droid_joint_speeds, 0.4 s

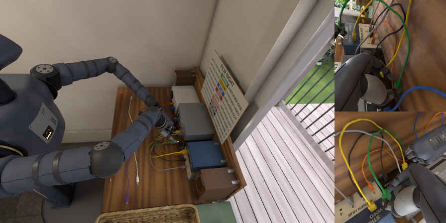R joints 102 2 -118 74 80 -54 -37, 651 12 138, 65 -48 -59, -3 76 -64, 7, tips 14 31 124, 16 60 125, 7 45 63, -10 43 56, -22 42 51. L joints 78 43 -105 82 87 -14 -57, 663 172 27, 62 8 -78, -13 99 0, 9, tips 15 -30 124, 15 -64 125, 6 -44 74, -10 -40 66, -22 -39 59. Torso joints 677. Base. Camera 501 -439 870, 14 66 -74, 99 -12 9

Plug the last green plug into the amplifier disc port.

[0.00, 0.00, 0.00, 0.00, 0.00, 0.00, 0.00, 1.00, 0.000, 0.000, 0.000, 0.000, 0.000, 0.000, 0.000, 0.000, 0.000, 0.000, 0.000, 0.000, 0.000, 0.000, 0.000, -0.47, -0.04, 0.60, 0.09, -1.67, -0.39, 1.55, 0.90, 0.000, 0.000, 0.000, 0.000, 0.000, 0.000, 0.000, 0.000, 0.000, 0.000, 0.000, 0.000, 0.000, 0.000, 0.000, 0.000, 0.000, 0.000, 0.000]
